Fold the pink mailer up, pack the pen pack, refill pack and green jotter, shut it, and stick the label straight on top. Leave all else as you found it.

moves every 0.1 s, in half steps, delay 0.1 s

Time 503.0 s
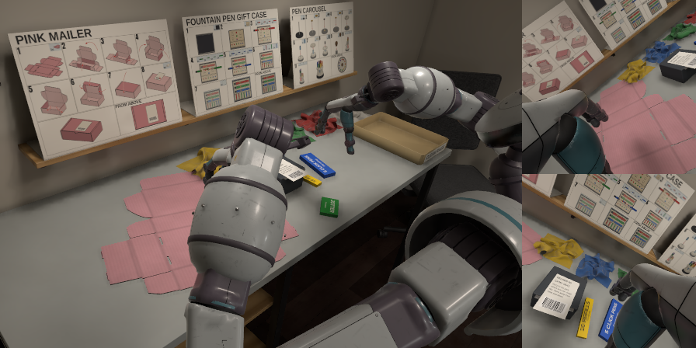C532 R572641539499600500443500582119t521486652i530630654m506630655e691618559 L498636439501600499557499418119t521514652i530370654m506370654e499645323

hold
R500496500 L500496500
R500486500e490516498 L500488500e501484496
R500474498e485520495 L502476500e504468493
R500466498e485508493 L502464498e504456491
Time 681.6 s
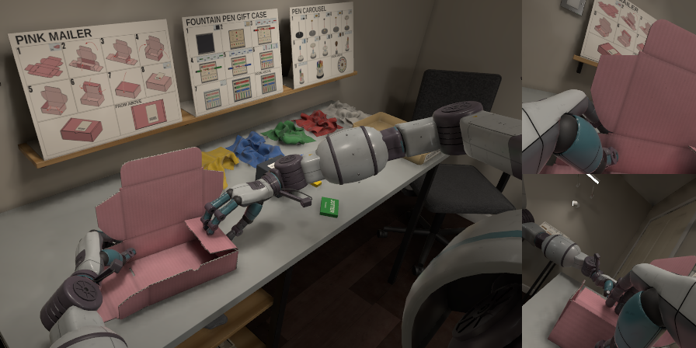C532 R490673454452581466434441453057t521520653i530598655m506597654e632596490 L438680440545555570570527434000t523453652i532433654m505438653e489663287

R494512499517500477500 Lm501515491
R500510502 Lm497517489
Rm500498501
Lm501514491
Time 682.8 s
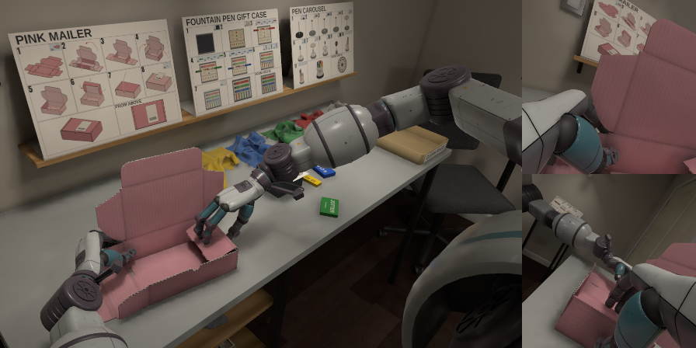C532 R490675454468592478425461447050t521527653i530597654m506598655e622579491 L438680440545555570570527434000t523453652i532433654m506437653e489663287

R499506504509500486500t500501499i500493500m500495499
R497504504509500486500
R497504504509500486500t500502500m500497500
R496506501511500484500t500502500i500497500m500498500
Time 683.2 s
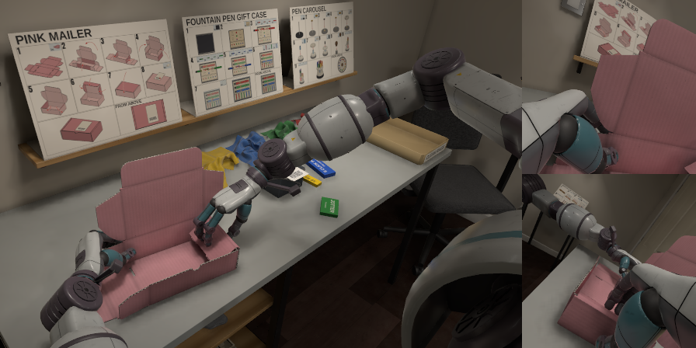C532 R490676455477596484422472445044t521528652i530592654m506594654e613568490 L438680440545555570570527434000t523453652i532433654m506438653e489663287

R496514499514500482500t500502500i500497500m500498500
R494518499514500480500t500502500i500497500m500498500
R494520499515500479500t500502500i500497500m500498500
R494520499515500479500t500502500i500497500m500498500
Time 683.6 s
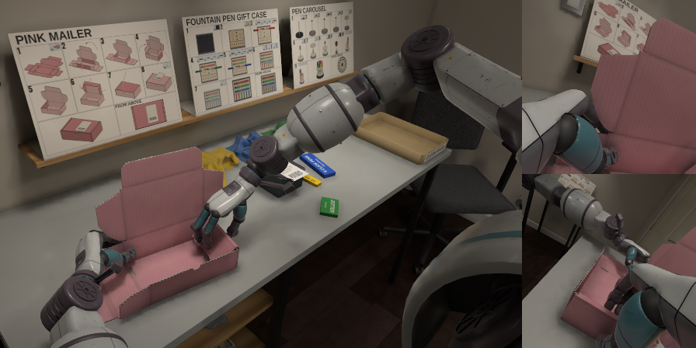C532 R490679455487599492419485443040t522530653i530590654m506592654e603559487 L438680440545555570570527434000t523453652i532433654m506438653e489663287

R494520499515500479500t500502500i500497500m500498500
R496516499511500484500t500502500i500497500m500498500
R498506500508500491500t500502500i500497500m500498500
R500502500503500496500t500502500i500497500m500498500
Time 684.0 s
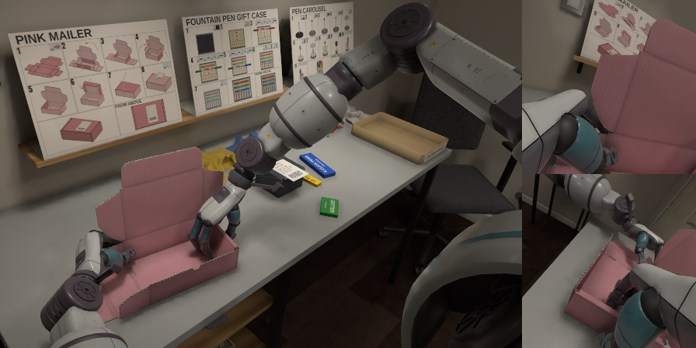C532 R489683454502600502418503443035t522532653i530588654m506589654e586547479 L438680440545555570570527434000t523453652i532433654m506438653e489663287

Rt500502499i500497499m500498500 Lt496477491
R500502502t500502499i500496499m500498500
R502502502500500502500t500502500m500498500
R504500503497500505500
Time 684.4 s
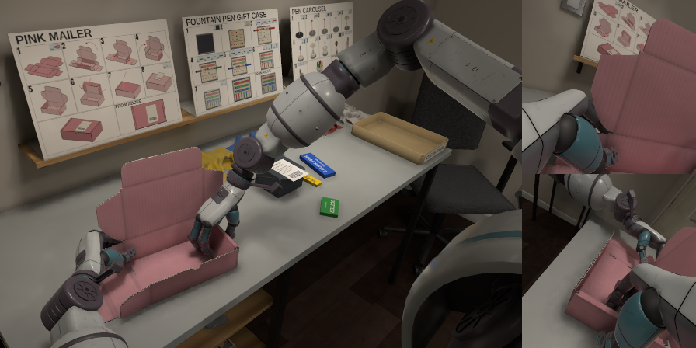C532 R489683454503600502418503443032t522534652i530586654m506587654e586547479 L438680440545555570570527434000t523453652i532433654m506438653e489663287

R505500503494500507500t500502500i500497500
R505500503494500507500t500504500i500496500m500498500
R505502503494500507500t500505499i500495499m500497499
R505500503494500509500t500505499i500494499m500497499
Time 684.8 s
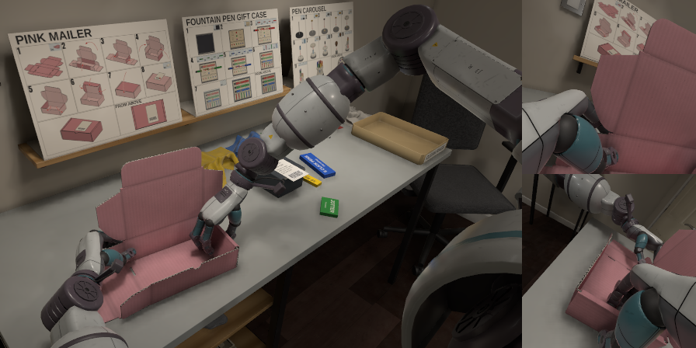C532 R490682455498600499418497443028t522537652i530584654m506586654e593552483 L438680440545555570570527434000t523453653i532433654m506438653e489663286

R505500503494500509500t500506499i500494499m500496500
R505500503494500507500t501505499i500494499m500497500
R505500503492500507500t501506499i500494499m500497500
R505500503492500507500t501507498i500492498m500496499
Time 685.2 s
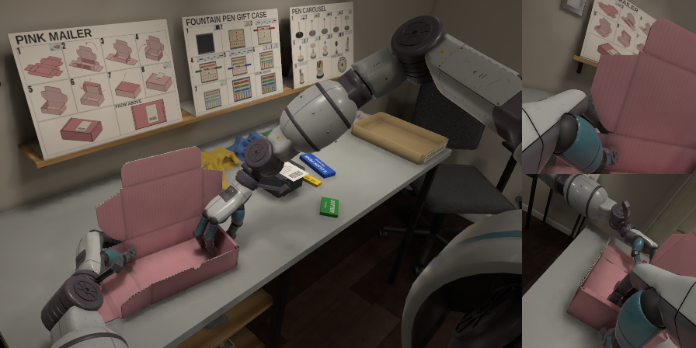C532 R490682456492600496418491443022t521540652i530582654m506583654e598556485 L438680440545555570570527434000t523453653i532433654m506438653e489663286

R505500503494500509500t501508498m500495499
R507500504494500509500t501508498i500490498m500494499
R505500503t502509498
Rt502509498i499489497m500493498
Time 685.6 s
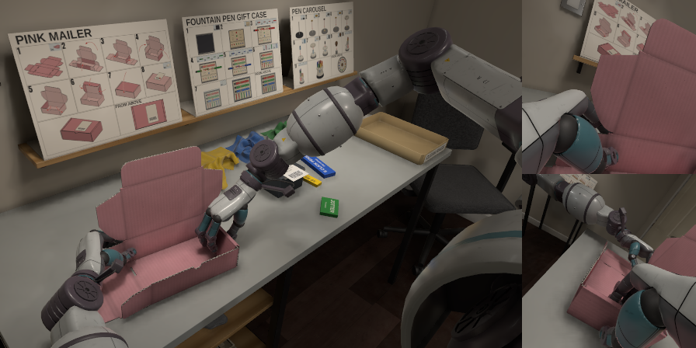C532 R491682456486599491419483444019t521543651i530581654m506583655e606563488 L438680440545555570570527434000t523453653i532433654m506438653e489663287

Rt502511497i499488496m500492497
Rt502512496i499487496
Rt502513496
Rt502514496m500494498
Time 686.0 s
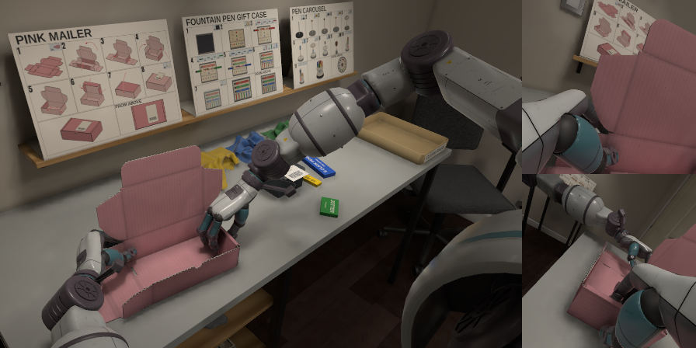C532 R491682456486599490419483444015t521543651i529578654m506580654e607563489 L438680440545555570570527434000t523453653i532433654m506438653e489663287

R500500500i500489497
Rt503515495i500488497m500494498
Rt503516495i500487497m501494498
Rt503517494i500487496m501493498
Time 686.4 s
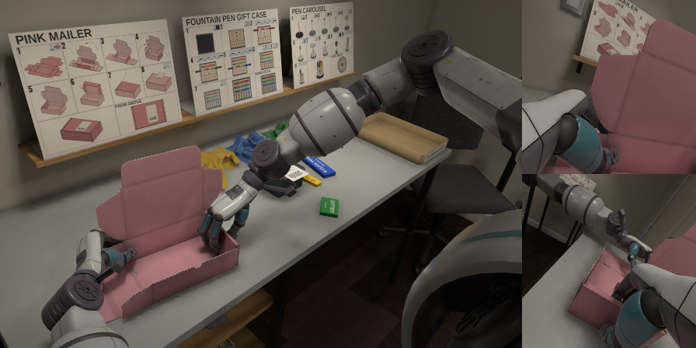C532 R492682456486599490419483444012t521545651i529576654m506578653e607563489 L438680440545555570570527434000t523453653i532433654m506438653e489663287

Rt503519494i500487496
Rt503520493i500487495m500493498
Rt503520492i500487495
Rt502520492i500487495m500494498
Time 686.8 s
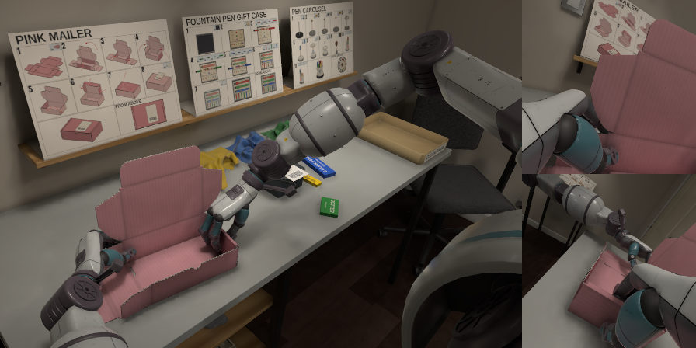C532 R492682456486599490419483444005t522548651i530572653m506574653e607563489 L438680440545555570570527434000t523453653i532433654m506438653e489663287

Rt503521492i499486495
Rt503522492m500493498
Rt503523491i499485495
Rt503525490i500484494m500492497
Rt503526489i500482493m500491496
hold
Rt504528488i500481493m501490496
R498500500500500502500
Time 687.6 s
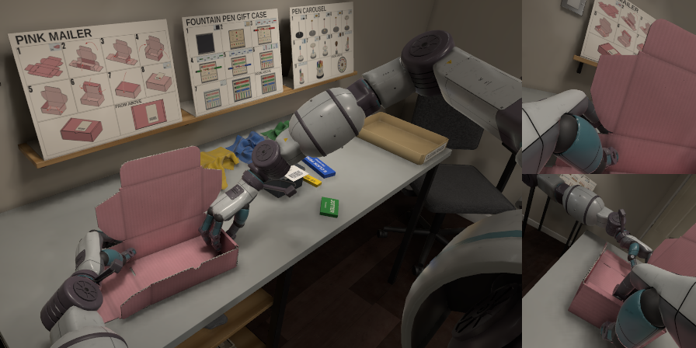C532 R492682456486599490419483444004t522548651i530571653m505573653e607563489 L438680440545555570570527434000t523453653i532433654m506438653e489663287

hold
R500500500
hold
R498502498503500495500
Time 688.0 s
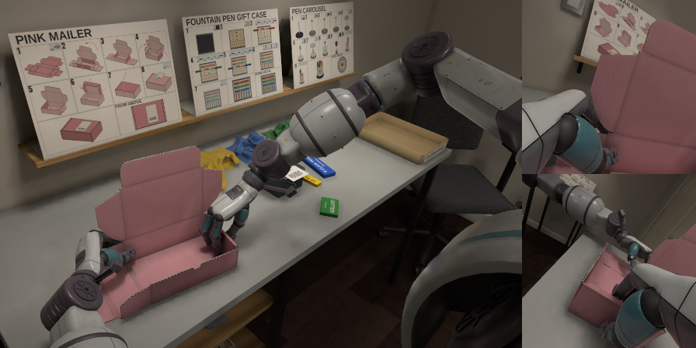C532 R492682456485598490419482444003t522548652i531571654m506572654e607564489 L438680440545555570570527434000t523453653i532433654m506438653e489663287

R496504497509500488500
R495506497511500486500
R494508499511500484500 Lt495477491i497517493m501516489
R496512499511500484500
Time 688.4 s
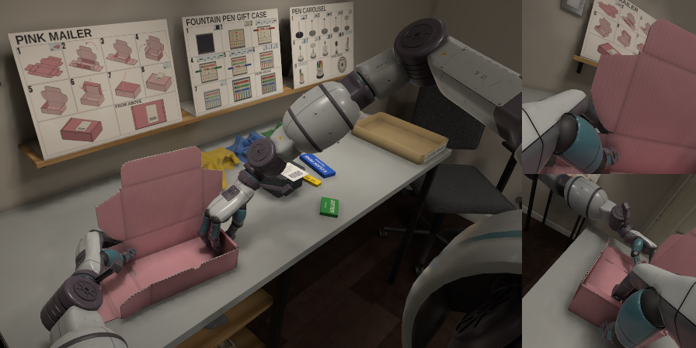C532 R491682456493600496418492443003t523548652i531571654m506572653e600557486 L438680440545555570570527434000t523453653i532433654m506438653e489663287

R496514499511500484500
R498514502509500488500 Li500518492
hold
hold
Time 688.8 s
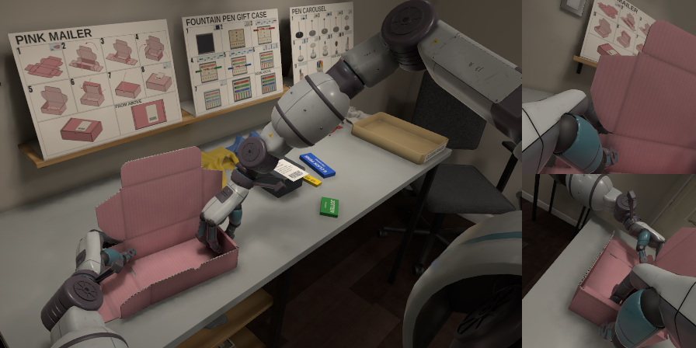C532 R491683456502600502418503443003t523547652i531570654m506571653e588547480 L438680440545555570570527434000t522453652i529433654m506438653e489663287

R496506499498500502500t502526489i498486494m500493497
R493500496497500505500t501511497i499494498m500497499
R491500496t501500500i501500500m500501500
R492500498t500500499i501501500
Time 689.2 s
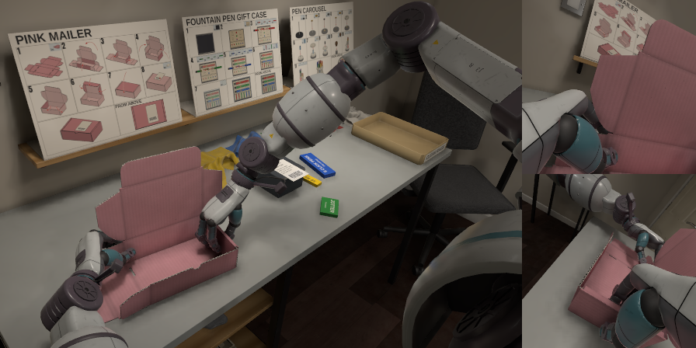C532 R491682455500600501418500443005t522545653i530570654m506571653e590548481 L438680440545555570570527434000t522453653i530433654m506438653e489663287

Rt500501499i500502500
Rt500502499i500502500m500502500
Rt500502499i500503500m500503500
Rt500497499i500506500m500507500
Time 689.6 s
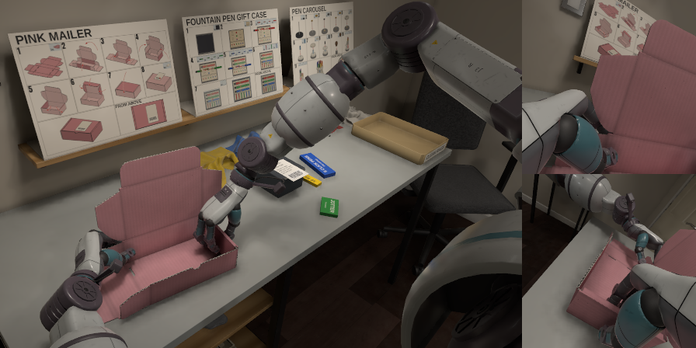C532 R490682455500600501418500443012t523541653i531572654m506574653e589548481 L438680440545555570570527434000t522453653i530433654m506438653e489663287

R500494500497500504500t499495500i499507501m500506501
R502470500492500511500t499494500
R505448503489500514500t499496500
R511438508489500512500t499499500i500501500m500501501
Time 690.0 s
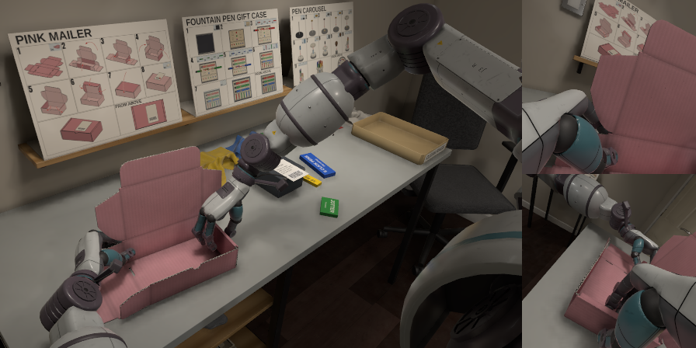C532 R490676455494600496418493443024t522535653i530579654m506579654e598549484 L438680440545555570570527434000t522453653i530433654m506438653e489663286

R516444510494500509500i500501500
R522458511498500502500
R524474511
R512496509500500498500
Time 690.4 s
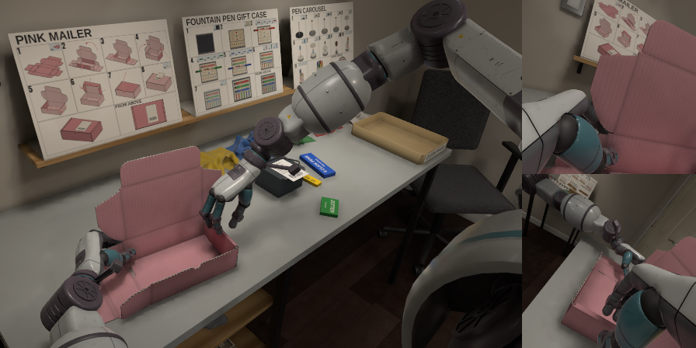C532 R495666457491599494419489443024t521535653i530580654m506580655e607545486 L438680440545555570570527434000t522453653i530433654m506438653e489663287

R503514505
R500520500
R500520500
R502526502
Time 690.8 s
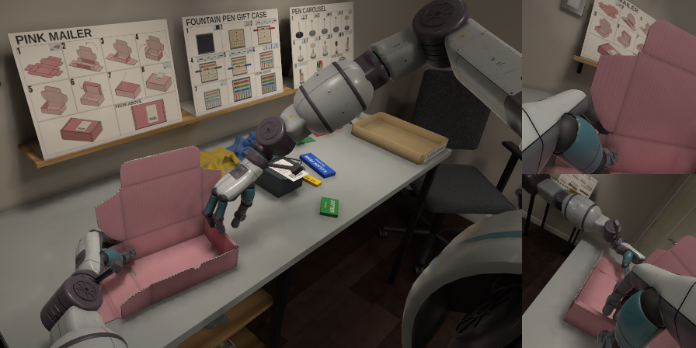C532 R495667457490599494419489443024t521536653i530580654m506579653e607546486 L438680440545555570570527434000t522453653i530433654m506438653e489663287

R504532503m499502502
R504536503m499503503
R505540505m499504504
R505538505m499504505
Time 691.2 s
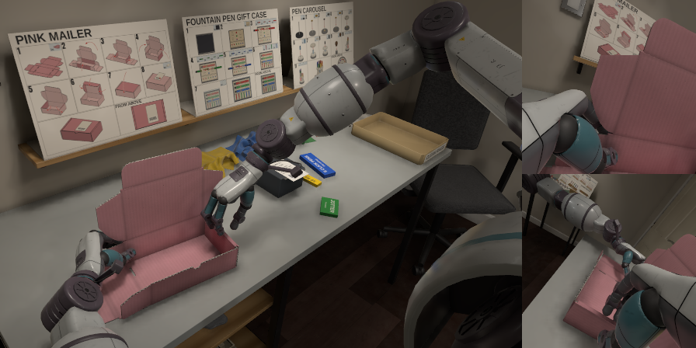C532 R494669457489599494419487443023t521536653i530580654m506578650e607548487 L438680440545555570570527434000t522453653i530434654m506438653e489663287

Rm499505507
Rm499506507
Rm500507508
Rm500507508e490514500 Lt495477491
R507538508500500492500e495524503
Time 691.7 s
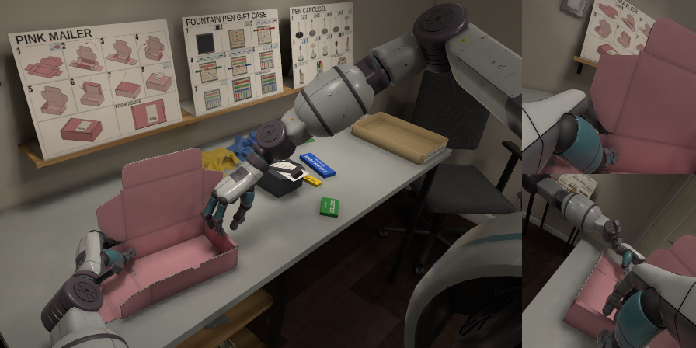C532 R494669457488599494419487443023t521536653i530580654m506577650e608549487 L438680440545555570570528434000t522453653i530434654m506438653e489663287

Rm499509509e501534506
R505540505m499510509e503538507
Rm499511509e505540507
Rm499512508e505536505
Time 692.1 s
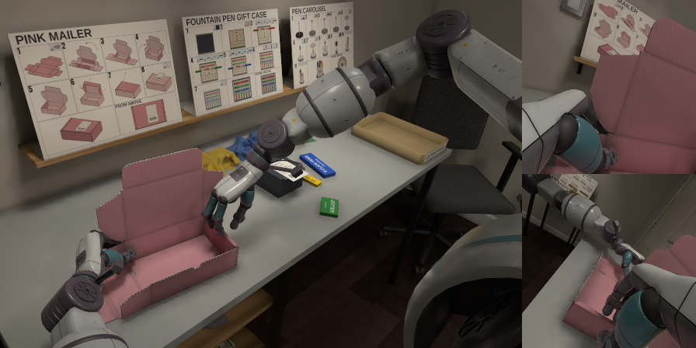C532 R494668457488599494419487443023t521536653i530580654m506577653e612554489 L438680440545555570570528434000t522453653i530434654m506438653e489663287

Rm499513508e505540505
Rm499514508e505544505
Rm499514508e505546505
Rm499515508e505548505
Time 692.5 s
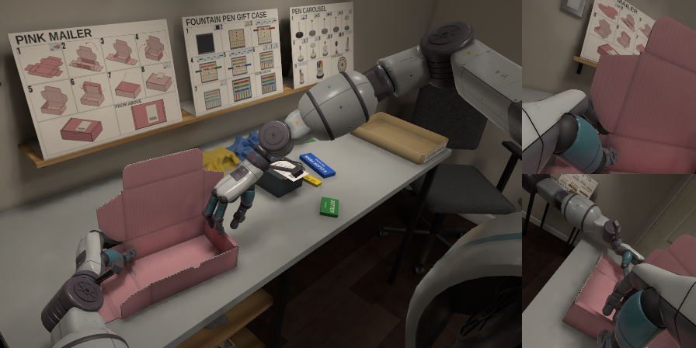C532 R494668457488599494419487443023t521536653i530580654m506577653e615559490 L438680440545555570570528434000t522453653i530434654m506437653e489663287

Re509550504
Rm499516508e507552504
Re508552502
Rm499517508e506556501
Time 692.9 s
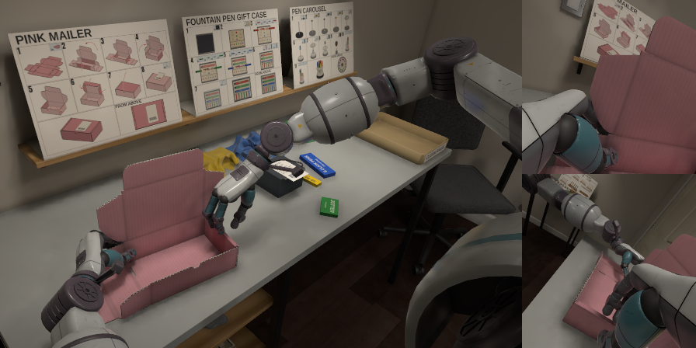C532 R494668457488599494419487443023t521536653i530580654m506578654e620567492 L438680440545555570570528434000t521453653i530434654m506438653e489663287

Re506556499
R504546503m498517508e504560499
Rm498518508e505562497
Re505562495
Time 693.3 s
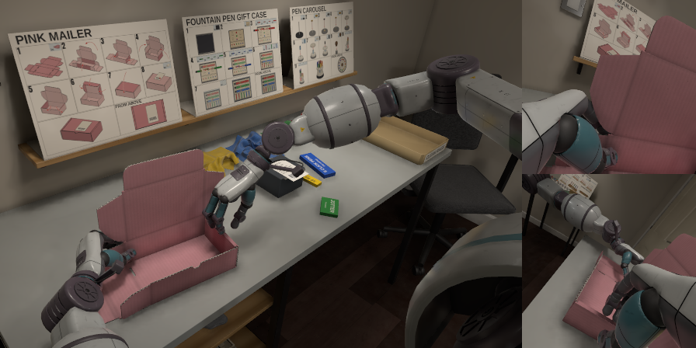C532 R495667457488599494419487443023t521536653i530580654m506578654e625577492 L438680440545555570570528434000t521453653i530434654m506437653e489663286

R502546502e504564493
Rm499518508e502564492
Re502564490
Rm499519508e500566488
